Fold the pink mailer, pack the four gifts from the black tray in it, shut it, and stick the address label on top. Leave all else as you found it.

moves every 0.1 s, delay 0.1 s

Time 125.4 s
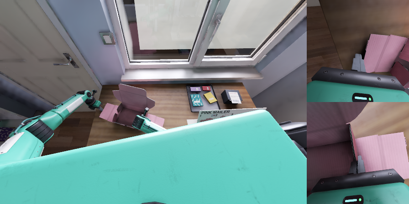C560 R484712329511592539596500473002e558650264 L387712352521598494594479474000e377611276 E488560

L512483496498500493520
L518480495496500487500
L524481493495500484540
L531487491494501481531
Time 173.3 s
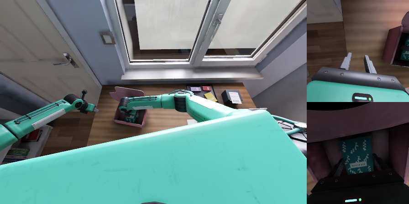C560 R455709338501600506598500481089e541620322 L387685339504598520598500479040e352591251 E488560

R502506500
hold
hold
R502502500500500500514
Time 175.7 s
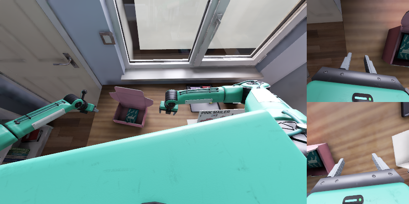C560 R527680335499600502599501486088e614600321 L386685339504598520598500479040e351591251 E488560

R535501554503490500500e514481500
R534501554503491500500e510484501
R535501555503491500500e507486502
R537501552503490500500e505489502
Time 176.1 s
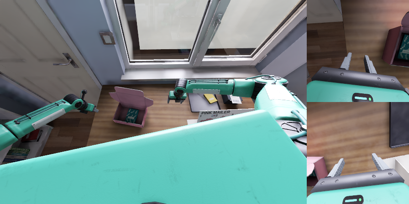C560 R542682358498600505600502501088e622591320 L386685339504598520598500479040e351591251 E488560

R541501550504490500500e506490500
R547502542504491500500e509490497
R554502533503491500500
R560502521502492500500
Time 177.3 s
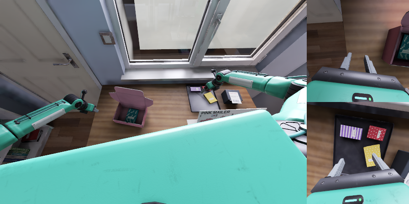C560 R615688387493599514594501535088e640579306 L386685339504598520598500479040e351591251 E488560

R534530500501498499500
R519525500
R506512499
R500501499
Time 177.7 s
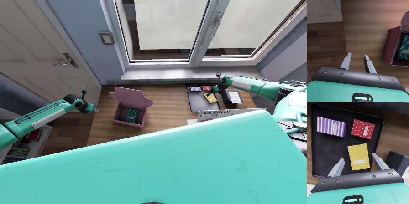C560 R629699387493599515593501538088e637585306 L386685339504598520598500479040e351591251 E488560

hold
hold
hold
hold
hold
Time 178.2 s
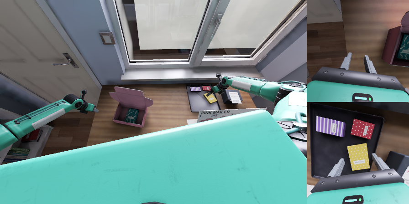C560 R629699387494599515593500538088e637586306 L386685339504598520598500479040e351591251 E488560

hold
R498512500500500500503
R498525501
R498528500e481520511
R499522500500500499479
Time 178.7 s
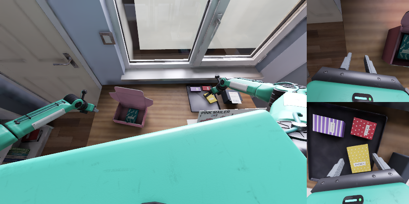C560 R628705388493599515593500538091e633590308 L386685339504598520598500479040e351591251 E488560

R500512500
R501503499
R502500499
hold
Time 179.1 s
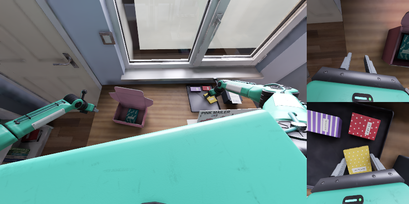C560 R628711388494599515593500538074e629594310 L386685339504598520598500479040e351591251 E488560

R500500499501500500495
hold
hold
R500500499500500500500
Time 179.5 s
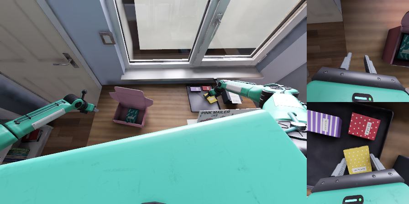C560 R628711388494599515593500538074e629594310 L386685339504598520598500479040e351591251 E488560

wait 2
R500482499500500500504
R498463499
R490447498
R477445496500501500500
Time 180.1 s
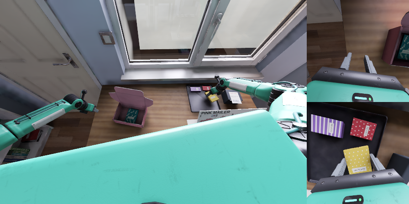C560 R627701388494599515593500538073e634589308 L386685339504598520598500479040e351591250 E488560

R459457495500504500500
R444474495500506501500e501487505
R435485496500506501500
R434490496499506500500
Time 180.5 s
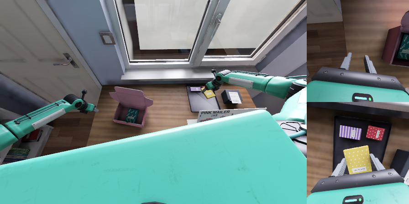C560 R609686387495599516595500532073e640578306 L386685339504598520598500479040e351591251 E488560

R434492494499506500500
R435492494500506500500
R435492492500506501500e480510520
R435492490500506501500e478509521
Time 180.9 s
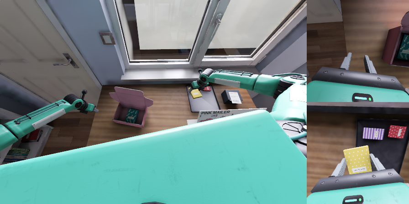C560 R580683384497599516597500523073e635581312 L386685339504598520598500479040e351591251 E488560

R439493482500506500500e480511517
R442494471500507500500e482513513
R449495460500509500500e486513508
R455495452500510500500e488513504
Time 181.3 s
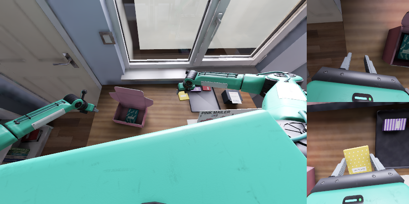C560 R555680374498599516599500513073e627585319 L386685339504598520598500479040e351591250 E488560

R462496446500510501500e490514501
R465497444500510501500e490516500
R467498443500509500500e487520500
R466498443499509500500e483522502
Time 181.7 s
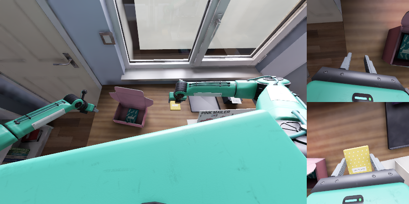C560 R538678352500599517600500498073e623591319 L386685339504598520598500479040e351591251 E488560

R464498445499510500500e477525503
R461499450500510500500e469529505
R451501466500507500500e456531510
R442504484500504500500e444529514
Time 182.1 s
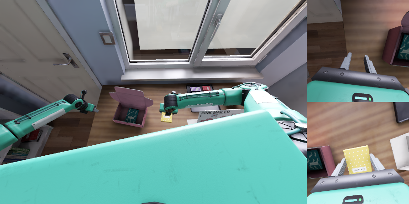C560 R522678329503599516599500484073e613602320 L386685339504598520598500479040e351591251 E488560

R438505503e439522516
R437506514e438516516
R439506519e439511513
R439506519e439508510
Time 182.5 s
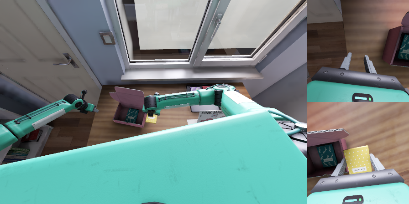C560 R495681331504599516598499481073e588612326 L387686339504598520598500479040e351591251 E488560

R439505520e439505507
R439506520e438503503
R442511519e439501499
R448519517e442502494
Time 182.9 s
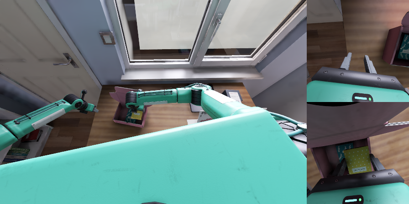C560 R468685339504599515598499481073e561615329 L387685339504598520598500479040e351591251 E488560

R468537511e458508487
R489551505e475514482
R501548501e486514483
R503535500e490510487
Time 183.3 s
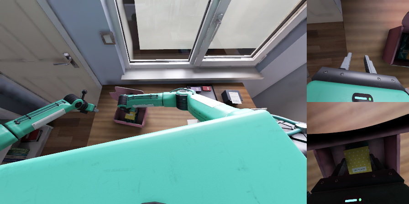C560 R456702343504599515598499481073e543618323 L387686339504598520598500479040e352591251 E488560

R503519500e494506493
hold
hold
hold
R502502500501500500516
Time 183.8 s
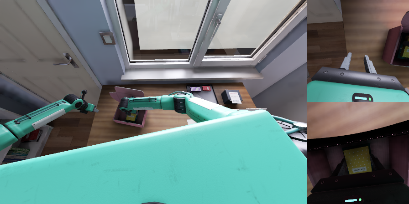C560 R456708344503599516598500481073e540621321 L387685339504598520598500479040e351591251 E488560

hold
hold
hold
R502496499
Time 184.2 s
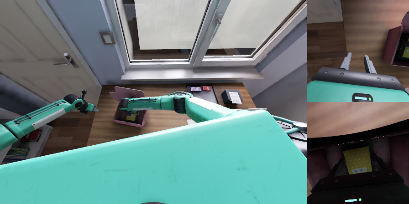C560 R456709343504599516598499481089e540621320 L387685339504598520598500479040e352591251 E488560

R501479499
R503461499
R512451496499500501500e523486518
R524453492498501501519e533486518
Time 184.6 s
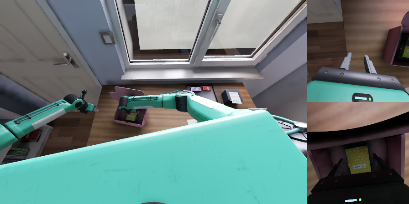C560 R456701343503599517598500481089e543619323 L387685339504598520598500479040e352591251 E488560

R542467487497500500500e546492512
R558483482496500500500e558498504
R565491480495500500500e564498499
R565492479494500501500e563495495
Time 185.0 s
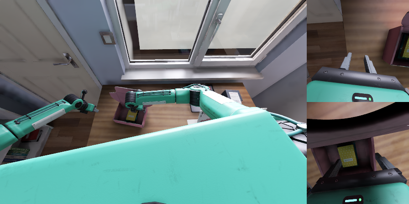C560 R473686339502599513598500481108e563616328 L387686339504598520598500479040e352591251 E488560

R564492479495500501500e563492492
R564492480495500500500e562489489
R565493482495500500500e561485486
R565493488495500500500e560480484
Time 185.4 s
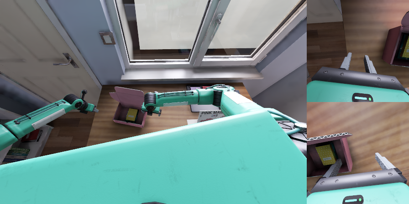C560 R499683331501600506598501482108e591612325 L387685339504598520598500479040e351591251 E488560

R562495505498500500500e554476485
R557497524502499500500e546474488
R549500541505497499500e533476493
R541501552506497499500e521479497
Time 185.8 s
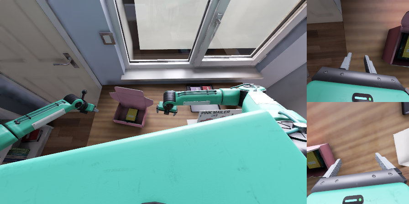C560 R525680333500600504598501482108e614602319 L386685339504598520598500479040e351591251 E488560

R536501557507497499500e514482499
R535501557508497499500e510486500
R536501556508497499500e508489500
R537501555507497499500e506490501
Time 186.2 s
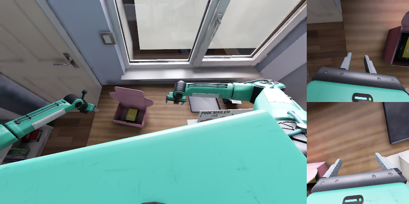C560 R542681357501599514599501487108e623594318 L387685339504598520598500479040e351591251 E488560

R540502553508497499500e506490500
R542502549508497499500e507490499
R547502545508497499500
R550503542508497499500
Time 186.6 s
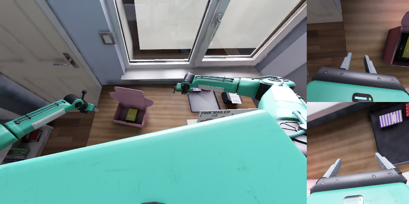C560 R558683381501597525600501492108e626590317 L386685339504598520598500479040e351591251 E488560

R553504538508497499500
R555505536508497499500
R554512532507498500500e502500498
R551520526506498500500e497505501
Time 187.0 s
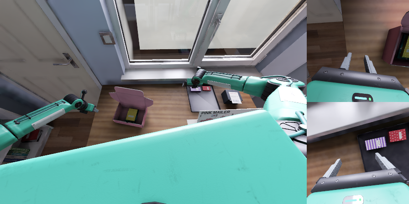C560 R581685399501593536600500497108e630587315 L386685339504598520598500479040e351591251 E488560

R539528515504499499500e492511502
R527531505
R512520499501500500500
hold
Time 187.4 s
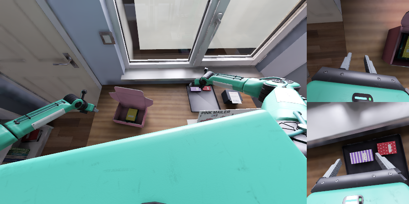C560 R598696407501591541600500499108e627591315 L386685339504598520598500479040e351591250 E488560

R499500498
hold
R500501499
R501508499500499500500
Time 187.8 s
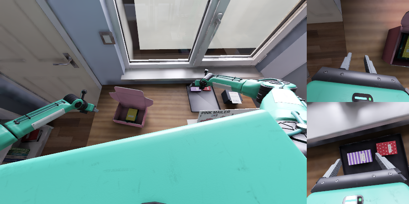C560 R599698407500591541600500499108e627592315 L386685339504598520598500479040e351591251 E488560

R502516499499498500500
R501520499
R501520499
R500518499
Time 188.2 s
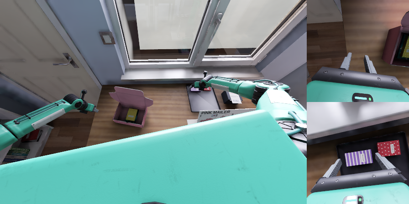C560 R600704407500592540600500501108e624595316 L386685339504598520598500479040e351591251 E488560

R501513498
R500506499
R500501499
hold
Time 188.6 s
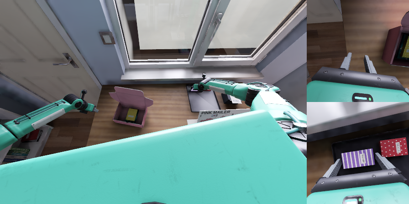C560 R600710407500592540600500501108e620599316 L386685339504598520598500479040e351591250 E488560

R499499498500500500481
hold
R500499499
hold
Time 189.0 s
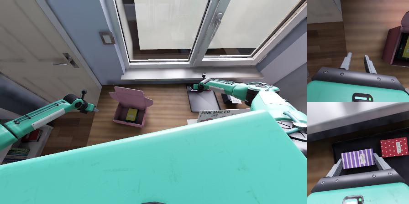C560 R600710407500592540600500500094e620599316 L386685339504598520598500479040e351591251 E488560

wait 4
R500499498
hold
hold
hold
R500482498500500500504
R499464498
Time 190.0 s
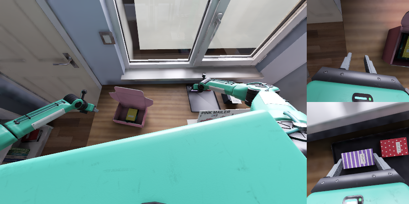C560 R600710407500592540600500501093e620599316 L386685339504598520598500479040e351591251 E488560

R493450495e524470495
R483446489
R468456481500501500500
R454471474500503500500
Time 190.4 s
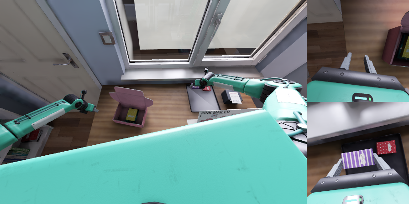C560 R596692405500591541600500500093e630588313 L386685339504598520598500479040e351591250 E488560

R447482471500503500500
R445488469500503500500e494505504
R445492466500503500500e491508506
R448492464500503500500e490511505
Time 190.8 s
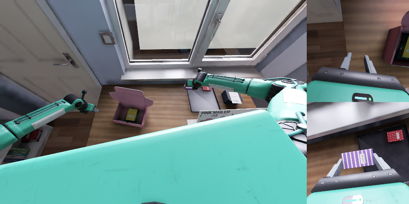C560 R575683393502591541600500496093e632587312 L386685339504598520598500479040e351591251 E488560

R452493460500502501500e489513504
R455494455500503501500e489514503
R460495451500503500500
R463496448500503500500
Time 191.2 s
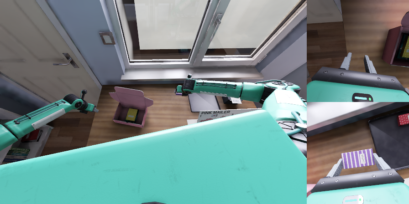C560 R554680375503591541600500492093e628592313 L386685339504598520598500479040e351591251 E488560

R467497446500503500500
R468498444499503500500e485520500
R468498444499503500500e482521501
R468498445500503500500e478525500
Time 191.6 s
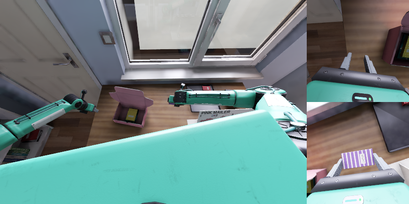C560 R539678352505591540599500487093e624600313 L386685339504598520598500479040e351591251 E488560

R466499447500503500500e473529499
R462499451500503500500e465532500
R453500467e454532505
R445503486500501500500e444530510
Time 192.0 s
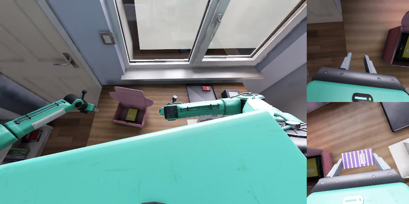C560 R524678330507591540598500482093e612612312 L386685339504598520598500479040e351591251 E488560

R441505505e441522513
R441506518e442514514
R442506523e442509513
R443506523e443506511
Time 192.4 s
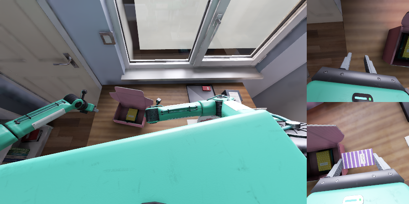C560 R500680330508591540598500481093e588622317 L387685339504598520598500479040e351591251 E488560

R443505523e443503509
R443506523e442500506
R443507524e441497504
R447511523e444496500
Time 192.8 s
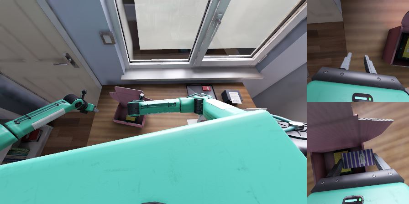C560 R474683340508591540598499481093e562624320 L387685339504598520598500479040e351591251 E488560

R463527516e457501493
R481543509e471506487
R495544503e483508487
R500533501
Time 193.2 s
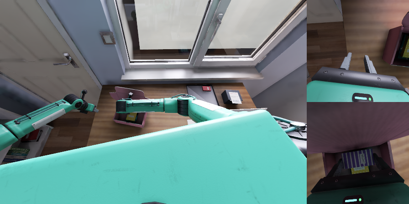C560 R458695346509592539598499481093e544625317 L387686339504598520598500479040e352591251 E488560

R502518499
R502505499
hold
hold
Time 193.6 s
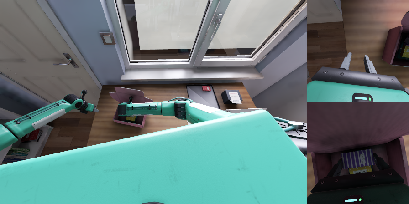C560 R457704347508592540598500481093e541626314 L387685339504598520598500479040e352591251 E488560

R502501500501500500516
hold
R502500500500500500500
hold
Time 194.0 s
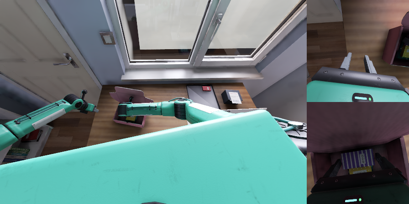C560 R457705347508591540598500481109e541627314 L387686339504598520598500479040e352591251 E488560

R502488499
R501470499
R511461496498500501500e517492514
R527462489495500501500e534494514
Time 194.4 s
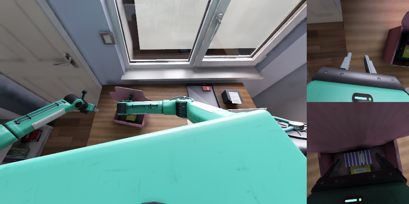C560 R457696347507592540598500481109e543626316 L387686339504598520598500479040e352591251 E488560

R544472484493500501484e548498509
R556483480491500502500e558500503
R561491478489501502500e562500498
R562493477488501501500e562497494
